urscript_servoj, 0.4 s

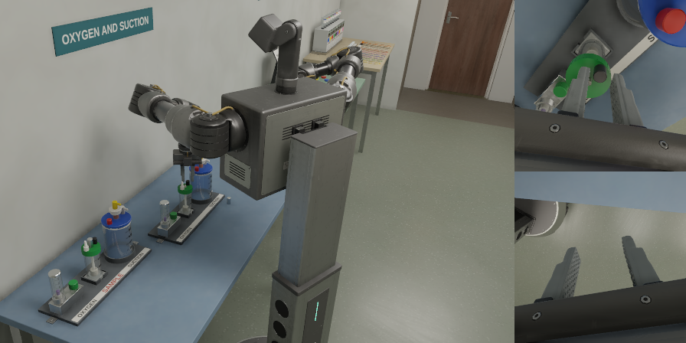R joints 111 62 -122 134 -74 -1 -66, 365 -385 274, -1 0 -100, 71 -70 0, 50. L joints 89 0 -115 81 -65 3 -41, 521 29 169, 0 -1 -100, -54 -84 0, 25. Torso joints 883. Base. Camera -844 939 1052, 65 -61 -46, -67 -74 6
servoj([1.9405, 1.0868, -2.1233, 2.3415, -1.2971, -0.0253, -1.1601]) # right
rq_move(140) # right
servoj([1.5595, 0.0037, -2.0105, 1.4076, -1.1273, 0.0555, -0.7179]) # left
rq_move(196) # left
set_torso([0.883])
set_base([0.000, 0.000, 0.0000])

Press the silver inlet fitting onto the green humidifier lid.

servoj([1.7297, 0.7827, -2.0800, 2.2003, -1.1890, -0.1360, -0.6931]) # right
rq_move(163) # right
servoj([1.6493, 0.1070, -1.9531, 1.5968, -1.1875, 0.0659, -0.6497]) # left
set_base([0.000, 0.000, 0.0003])
